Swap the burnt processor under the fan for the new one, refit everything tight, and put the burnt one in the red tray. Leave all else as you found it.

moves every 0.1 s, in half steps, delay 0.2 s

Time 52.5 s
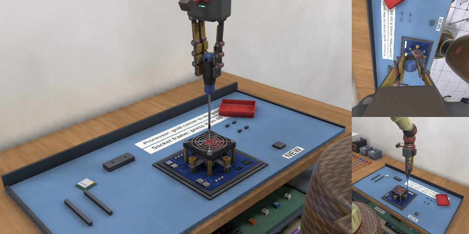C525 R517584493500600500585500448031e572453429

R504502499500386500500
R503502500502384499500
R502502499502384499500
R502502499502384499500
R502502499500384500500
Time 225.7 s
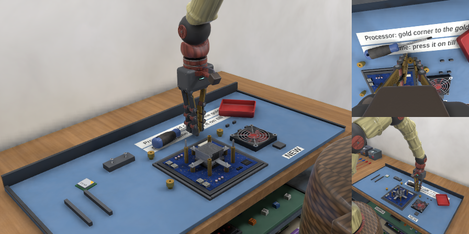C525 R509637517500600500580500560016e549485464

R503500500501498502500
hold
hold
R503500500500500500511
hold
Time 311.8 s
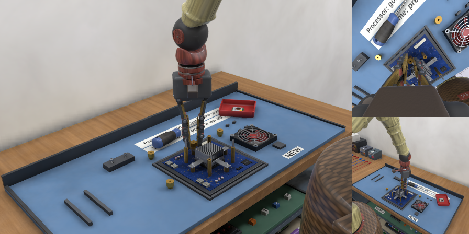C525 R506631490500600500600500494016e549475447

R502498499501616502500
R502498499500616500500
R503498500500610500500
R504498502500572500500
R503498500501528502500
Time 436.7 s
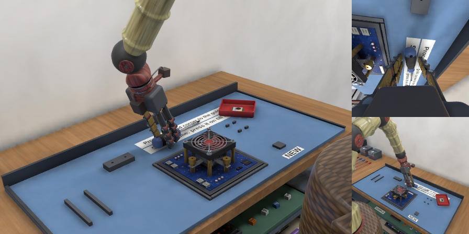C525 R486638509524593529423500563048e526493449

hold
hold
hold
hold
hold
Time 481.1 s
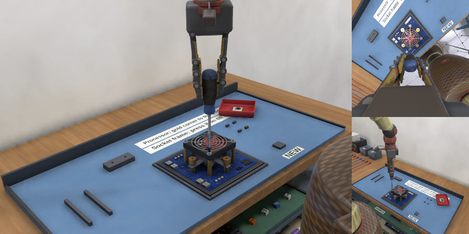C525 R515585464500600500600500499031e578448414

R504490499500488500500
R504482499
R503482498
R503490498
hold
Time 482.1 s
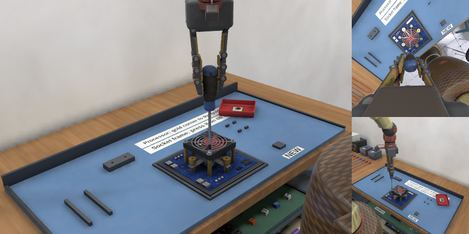C525 R515582464500600500600500505031e579447413

R503484520500396500500
R504490528500392500500
R505496532502392499500
R506496533503392500500
R503496533501390502500
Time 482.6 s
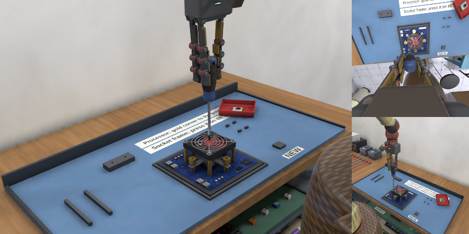C525 R515578469500600499572500569031e580447413

R503496533501390502500
R506496533502392499500
R504496535503392500500
R504496535503392500500
R503496533503392500500
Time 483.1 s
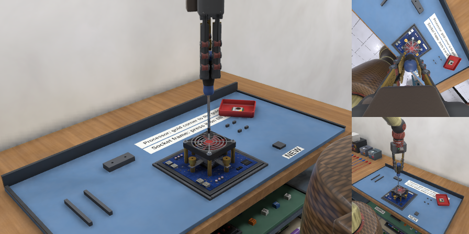C525 R516578478500600500481500598031e577448418

R503494533502390499500
R506498533502390499500
R506498533500392500500
R505498532500392500500
R504502528501392502500
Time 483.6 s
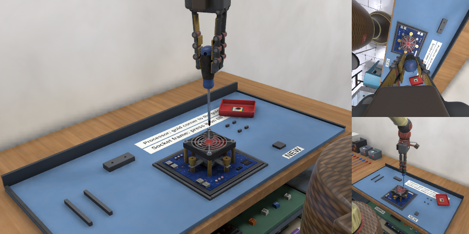C525 R516578487500600500407500538031e575449423

R503506520503400500500
R505510509502438499500
R504508502500478500500
hold
R503498498501500502500
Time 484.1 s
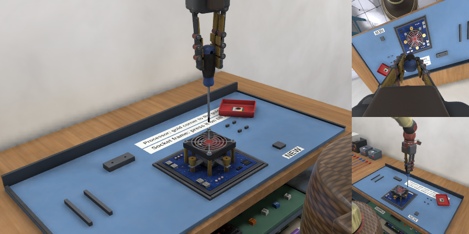C525 R516580494500600500411500455031e573451427

hold
hold
R503502500
R503510500
R504514499
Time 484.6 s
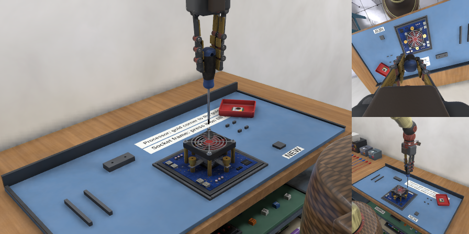C525 R516581493500600500411500453031e573451427

R504510499
R504504499
hold
hold
R502500499500546500500
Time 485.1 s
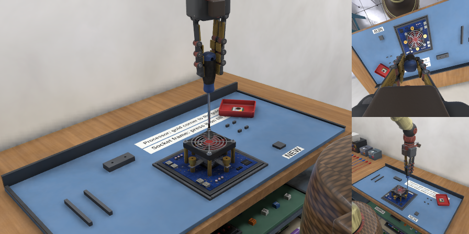C525 R517584493500600500411500454031e572452429

R502500499500592500500
R502500499500612500500
R503500500498614501500
R503500500500616503500
R503500500501616502500
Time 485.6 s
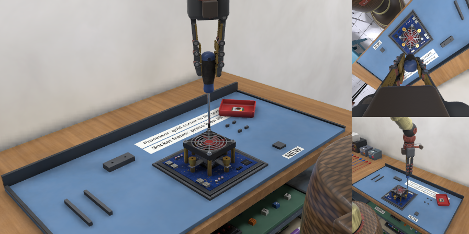C525 R516584493500600500400500504031e571452429

R503498500500614500500
R503498500498614501500
R504498499500614503500
R504498499501614502500
R504498499501614502500
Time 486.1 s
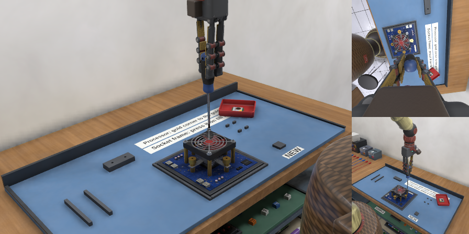C525 R517584494500600500454501589031e571452429

R503498500501614502500
R503498500501614502500
R503498500501614502500
R504498499501614502500
R504498499501614502500
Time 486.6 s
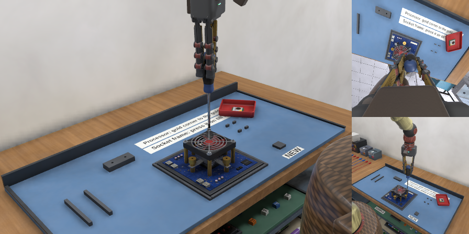C525 R517584494500600500553500585031e571452429

R503498498500614500500
R503498498500614500500
R503498498500614500500
R503498498501614502500
R503498498501614502500
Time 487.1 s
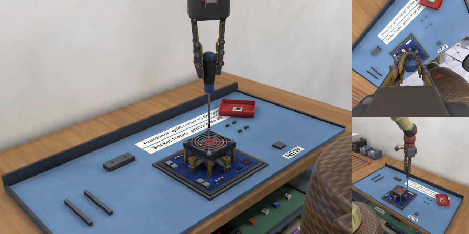C525 R517584494500600500600500496031e571452429

R502498499500614500500
R502498499500614500500
R502498499500614500500
R502498499501614502500
R503498500501614502500
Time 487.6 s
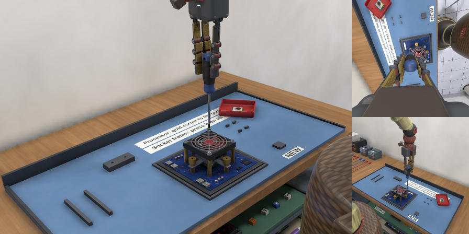C525 R517584493500600500547499412031e571452429

R503498500501614502500
R503498500500608500500
R502498499500568500500
R502498499500526500500
hold
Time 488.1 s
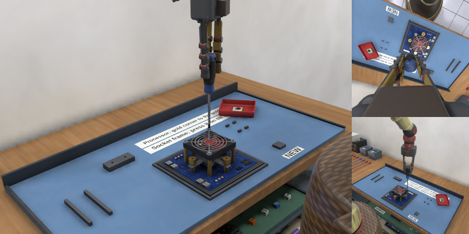C525 R517584493500600500449500414031e571452429

hold
R504492499
R504486499501492502500
R504486499501456502500
R503492498500416500500
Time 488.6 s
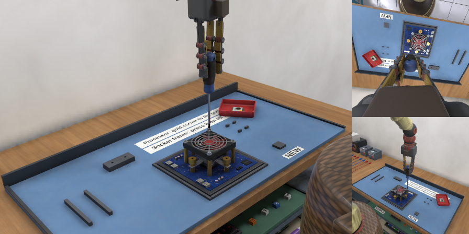C525 R517584493500600500440500420031e571452429

R504496499500396500500
R504496499500392500500
R504496499500392500500
R504496499502392499500
R504496499502392499500
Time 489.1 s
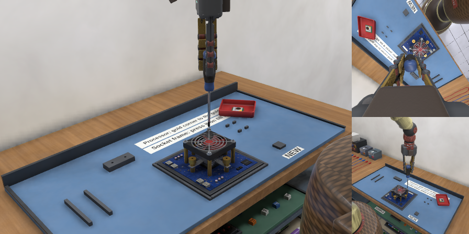C525 R517583493500600500515500401031e572452428

R504496499500392500500
R504498499500392500500
R503498500500392500500
R503496500500392500500
R503496500500392500500
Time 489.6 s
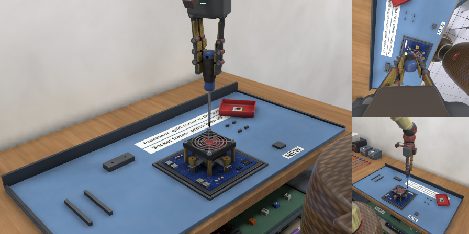C525 R517583493500600500591500459031e572452428

R503496500500392500500
R503496500500390500500
R503496500502390499500
R503496500503392500500
R502496499501392502500
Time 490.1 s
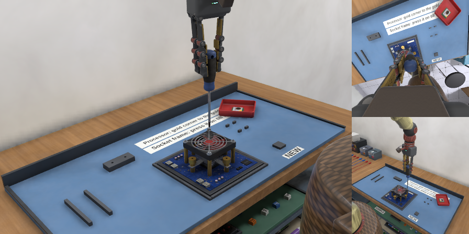C525 R517583494500600500584500554031e572452428

R502496499500392500500
R503496500500392500500
R503496500502392499500
R502496499502392499500
R500496497500390500500
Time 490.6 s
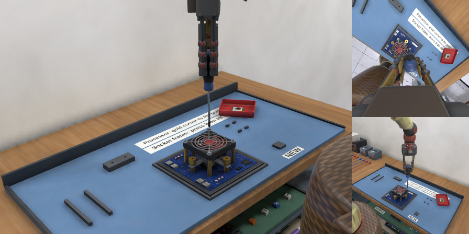C525 R517583494500600500501500600031e572452428

R502496499500390500500
R503498500500400500500
R503504500500436500500
R503508498501482502500
R503506498501540502500
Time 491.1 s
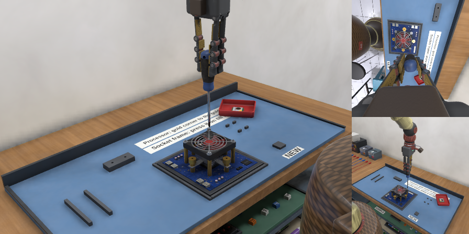C525 R517583494500600500418500558031e572452429

R504500499500584500500
R503500500500604500500
R503500500500608500500
R503500500500610500500
R506500501501610502500
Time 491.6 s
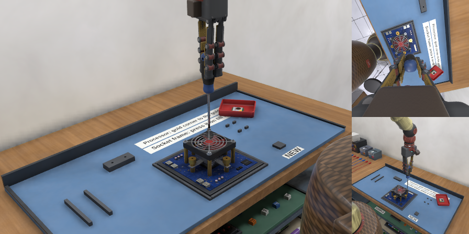C525 R517584494500600500463500593031e572452429

R506500501501610502500
R504500499501608502500
R504500499500608500500
R504500499500610500500
R504500499501610502500
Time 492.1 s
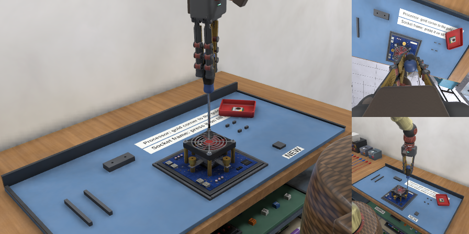C525 R517584494500600500558500581031e572452429

R503500498501608502500
R503500498500608500500
R503500498500610500500
R503500498500610500500
R503500498501610502500
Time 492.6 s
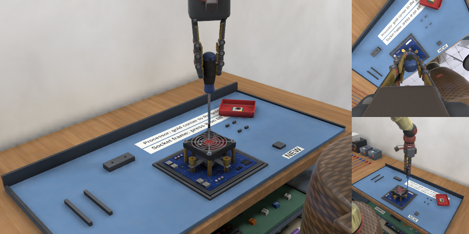C525 R517584494500600500600500496031e572452429

R503500498501608502500
R503500498500608500500
R502500499500610500500
R502500499500610500500
R502500499500608500500
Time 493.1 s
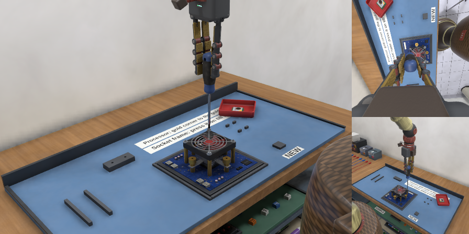C525 R517584493500600500551500414031e572452429

R503500500501608502500
R503500500501610502500
R503500500500602500500
R502500499500566500500
hold
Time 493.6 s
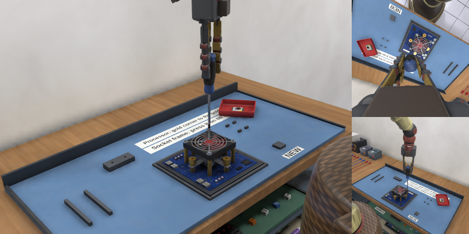C525 R517584493500600500456500410031e572452429

hold
R504500499
R504498499
R504492499
R504486499500492500500
